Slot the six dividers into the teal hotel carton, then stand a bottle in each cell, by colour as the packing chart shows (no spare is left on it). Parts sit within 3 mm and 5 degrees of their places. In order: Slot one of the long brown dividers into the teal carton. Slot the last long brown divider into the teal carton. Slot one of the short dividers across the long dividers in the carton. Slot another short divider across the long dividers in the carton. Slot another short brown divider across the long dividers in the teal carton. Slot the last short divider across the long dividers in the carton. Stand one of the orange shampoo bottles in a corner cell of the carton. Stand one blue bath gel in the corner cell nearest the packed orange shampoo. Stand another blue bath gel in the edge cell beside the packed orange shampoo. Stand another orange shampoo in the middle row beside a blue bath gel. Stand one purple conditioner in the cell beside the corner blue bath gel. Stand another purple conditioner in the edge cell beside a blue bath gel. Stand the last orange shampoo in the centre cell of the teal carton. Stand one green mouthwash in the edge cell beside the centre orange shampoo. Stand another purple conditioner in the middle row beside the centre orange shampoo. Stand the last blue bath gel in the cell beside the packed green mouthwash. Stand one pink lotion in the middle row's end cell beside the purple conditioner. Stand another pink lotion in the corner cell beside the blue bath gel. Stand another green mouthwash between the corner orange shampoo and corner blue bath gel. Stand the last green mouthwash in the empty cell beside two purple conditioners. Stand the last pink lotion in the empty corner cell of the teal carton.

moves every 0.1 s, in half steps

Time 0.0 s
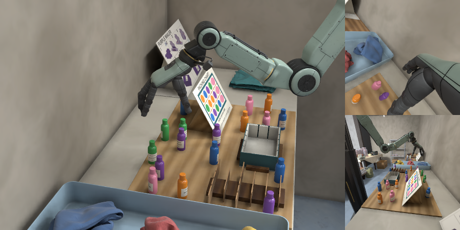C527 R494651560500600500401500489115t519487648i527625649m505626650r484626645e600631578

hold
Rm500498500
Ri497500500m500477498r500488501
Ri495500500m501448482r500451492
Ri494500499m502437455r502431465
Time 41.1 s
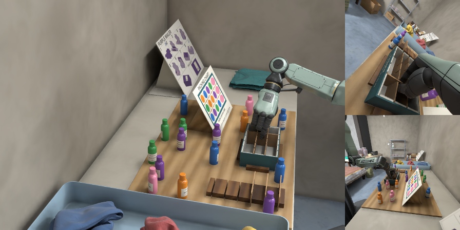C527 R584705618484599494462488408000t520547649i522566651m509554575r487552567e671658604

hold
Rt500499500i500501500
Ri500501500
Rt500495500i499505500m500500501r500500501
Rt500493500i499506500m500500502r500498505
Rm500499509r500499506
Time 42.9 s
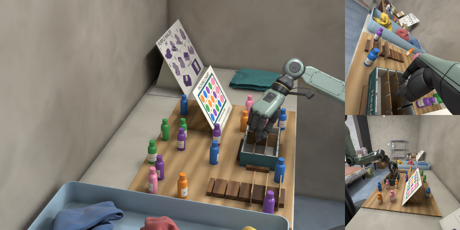C527 R578695594486599498424488436004t520539649i521573650m508552590r487548580e685661592

R480502430496548501500
R483504435496544501500
R485504437496542499500
R484504439496540499500
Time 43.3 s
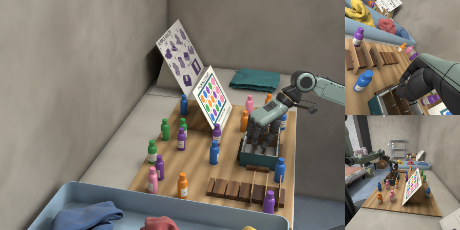C527 R574695579487599500407488466004t520539649i521573650m508552590r487548580e692661590

R483504441496538499500
R485504444496538499500
R485502442496538499500
R483502441496540499500
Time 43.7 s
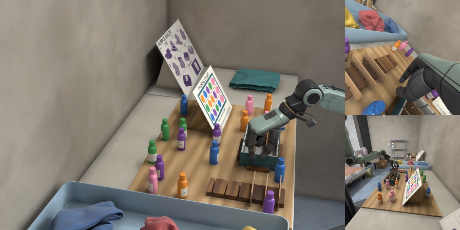C527 R571696567489599501401489495004t520539649i521573650m508552590r487548580e689661590

R482502439496542499500
R481504434496544499500
R482504432497542497500
R482506432497536497500
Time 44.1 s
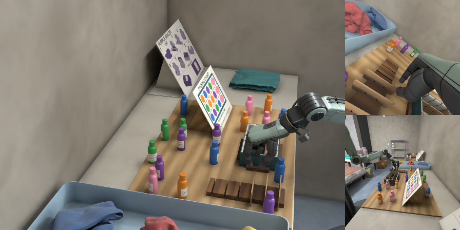C527 R567697553491600502404490527004t520539649i521573650m508552590r487548580e678660584

R484508439498526499500
R488508455498514499500
R493508473
hold
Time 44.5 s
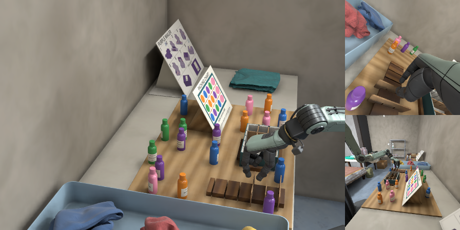C527 R564699542492600502409491540004t520539649i521573650m508552590r487548580e671658577

hold
R500498500
hold
R500506500
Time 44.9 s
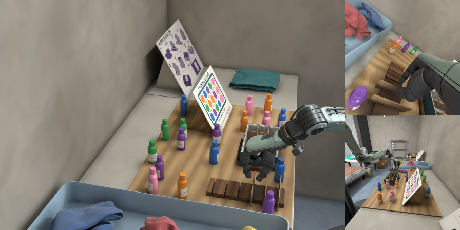C527 R564699542491600502408491539004t520539649i521573650m508552590r487548580e671658577

R499520502
R499530504
R501534502
R500526500t500503500i501496500
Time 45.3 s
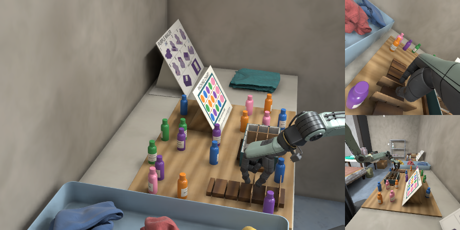C527 R564705542492600502408492539004t520539649i521573650m508552590r487548580e672658578

R500512500t500505500i501494500
Ri501494500
Rt500504500i501494500
Rt500504500i501494500
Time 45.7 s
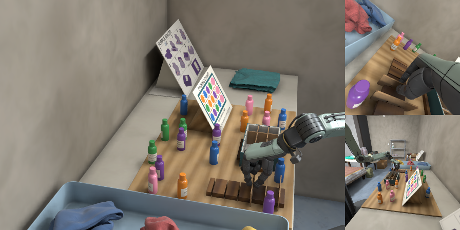C527 R564706542491600502408491539000t520545649i522566651m508552590r487548580e672658578

Rt500504500
R500494500t500501500i500497499
R500480500t501505498i501493498m500500498r500500499
R500462500t501511496i502488496m500499496r500500496
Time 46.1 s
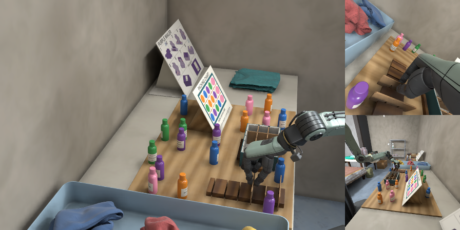C527 R564703542491600502408491539000t520546649i523563651m508552589r487548579e672658578

R501442504502498501500t501513495i502487495
R505436518502488501500m500500496r500500496
R510442538500472500500t501513496i501487495m500500496r500500497
R514456554501460498500m500500496r500500497
